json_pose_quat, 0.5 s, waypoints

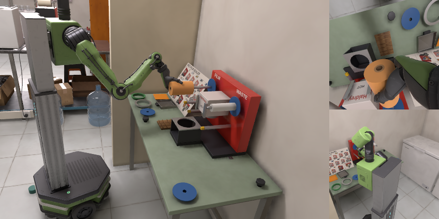R 552 -450 266, 47 -85 -23, 12 32 -94, 74, tips 16 5 125, 21 95 126, 3 93 126, -12 90 122. Base. Camera -283 -1483 775, 52 73 -44, 83 -55 8
{"arm": {"position": [0.552, -0.450, 0.266], "rotation": [0.234, -0.095, 0.778, -0.575], "gripper": 0.074, "thumb": [0.016, 0.005, 0.125], "index": [0.021, 0.095, 0.126], "middle": [0.003, 0.093, 0.126], "ring": [-0.012, 0.090, 0.122]}, "base": [0.000, 0.000, 0.000]}

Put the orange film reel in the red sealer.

{"arm": {"position": [0.586, -0.460, 0.268], "rotation": [0.240, -0.087, 0.785, -0.564], "gripper": 0.059, "thumb": [0.015, 0.032, 0.122], "index": [0.021, 0.088, 0.127], "middle": [0.003, 0.078, 0.126], "ring": [-0.011, 0.086, 0.122]}}
